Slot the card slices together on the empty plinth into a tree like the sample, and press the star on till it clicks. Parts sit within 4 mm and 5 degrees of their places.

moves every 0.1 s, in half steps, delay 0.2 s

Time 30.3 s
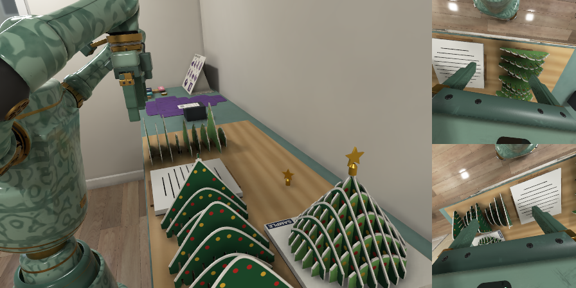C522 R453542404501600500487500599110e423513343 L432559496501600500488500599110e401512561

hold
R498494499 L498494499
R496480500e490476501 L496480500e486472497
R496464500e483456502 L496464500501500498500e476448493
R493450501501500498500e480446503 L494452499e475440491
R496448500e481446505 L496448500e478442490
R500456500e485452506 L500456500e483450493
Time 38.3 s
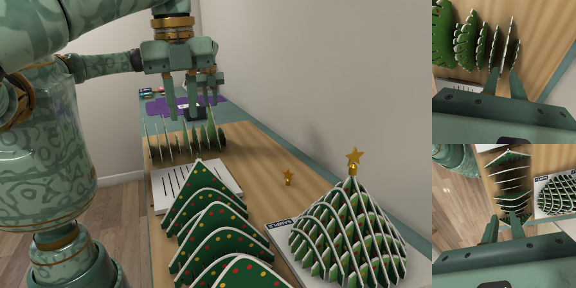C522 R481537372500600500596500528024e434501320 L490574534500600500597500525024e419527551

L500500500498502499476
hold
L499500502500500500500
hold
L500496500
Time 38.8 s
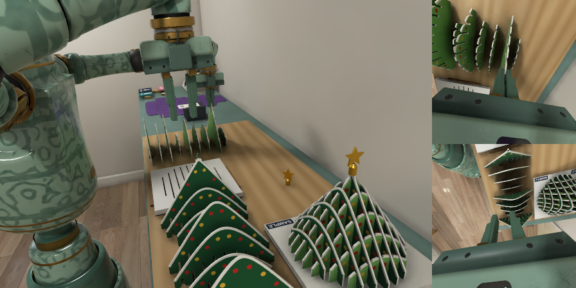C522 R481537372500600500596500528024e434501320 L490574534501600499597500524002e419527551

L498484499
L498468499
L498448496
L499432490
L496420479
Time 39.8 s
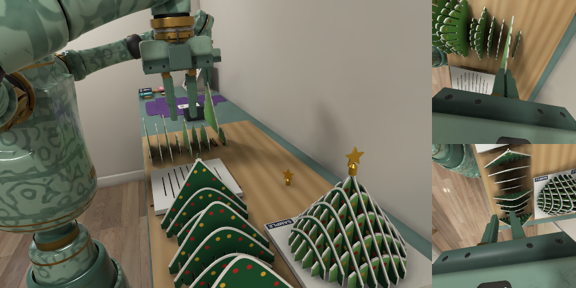C522 R481537372500600500596500528024e434501320 L487549523501600499597499524002e420511547

L480480401498500499500
L478490400
L476500399497500501500
L477508398
L477514398
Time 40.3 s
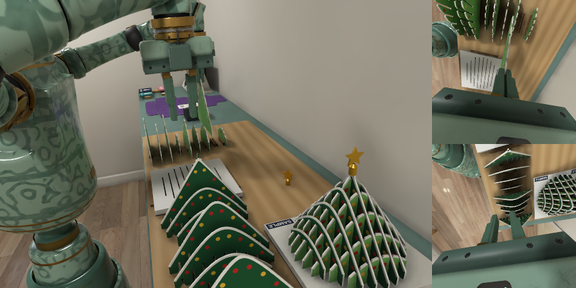C522 R481537372500600500596500528024e434501320 L482544496501600499597499524002e424505540

L478516400498500499500
L478520400
L477524402
L480530406
L481538411498500499500
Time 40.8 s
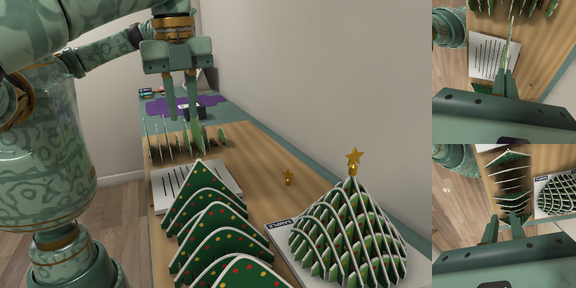C522 R481537372500600500596500528024e434501320 L476549469501600498597499524002e431504527

L484544427
L487548446
L491548467
L495542484
L497530494
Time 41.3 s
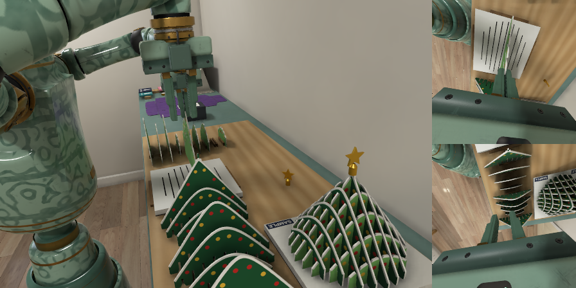C522 R481537372500600500596500528024e434501320 L472563451501600498597499524002e436510516

L498518499
L499508502
hold
hold
L498500499
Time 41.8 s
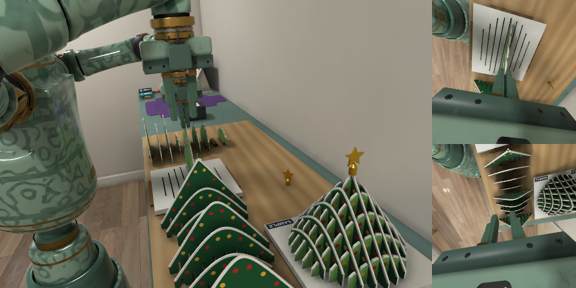C522 R481537372500600500596500528024e434501320 L472567450501600497597499524002e437513516

L497502498
L498506496
L498510496
L498510496
L498510499
L497508501
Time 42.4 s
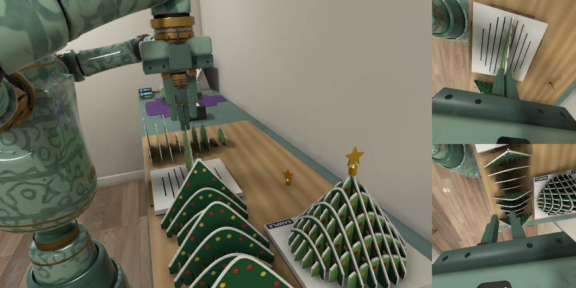C522 R481537372500600500596500528024e434501320 L471569449501600497597499524002e437514515

L498504503
L497504505
L498504503
L500506500
L499508497502500501500
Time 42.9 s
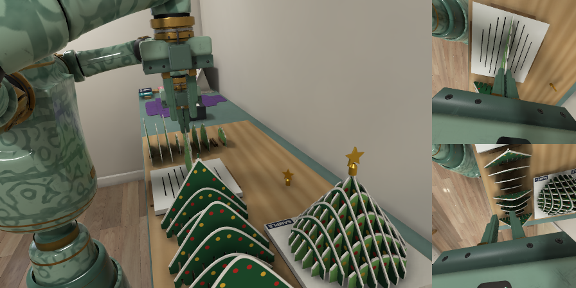C522 R481537372500600500596500528024e434501320 L471571450501600497597499524002e437516516

L500510496
L500510496502500501500
L501506498502500501500
hold
hold
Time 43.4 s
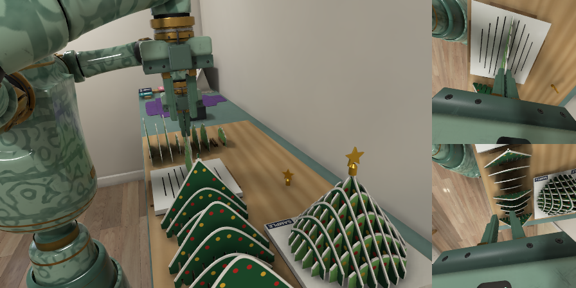C522 R481537372500600500596500528024e434501320 L472573449500600499597500524002e438517514

hold
L498500499500500500510
L498500499500500500506
hold
hold
L499490502
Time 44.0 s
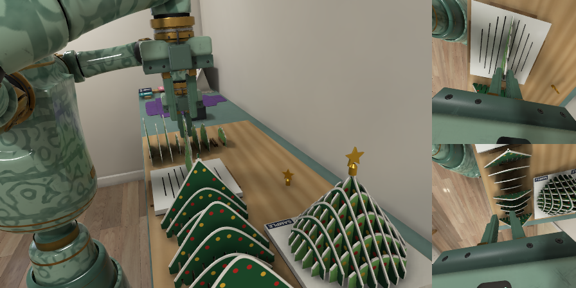C522 R481537372500600500596500528024e434501320 L471573449500600499597500524006e438517514

L499476502
L497464505
L490458513
L478458531
L463464553e480480555
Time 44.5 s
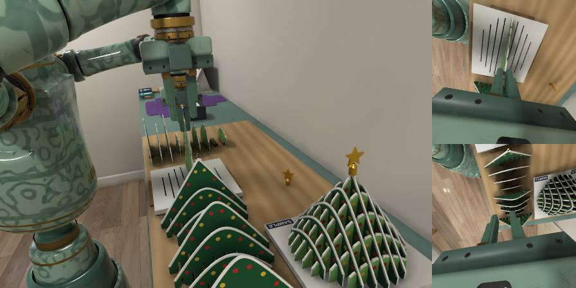C522 R481537372500600500596500528024e434501320 L471567450501600499597500524006e437512516

L451470571
L441478584
L435486590
L432492592
L434498592
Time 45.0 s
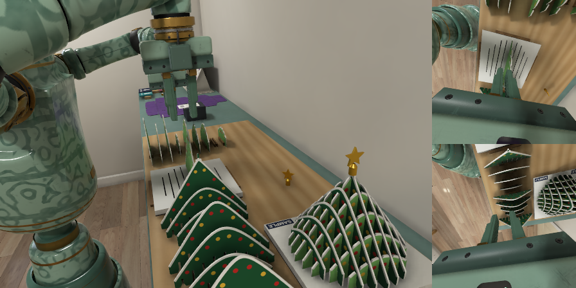C522 R481537372500600500596500528024e434501320 L456559472502600498597499524006e427507537

L434502592
L434504592501500503518
L433506591
L433510591
L436516588
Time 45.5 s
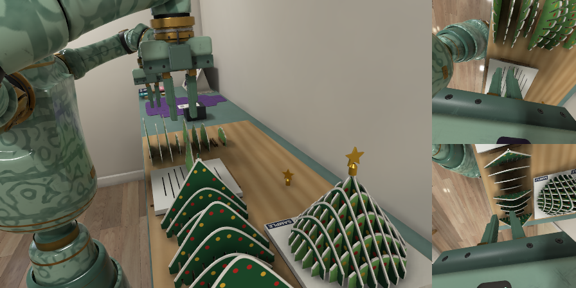C522 R481537372500600500596500528024e434501320 L440560495501600498597499524024e406509560

L440524581
L449530570
L461534554
L473538535
L486536517502500501500
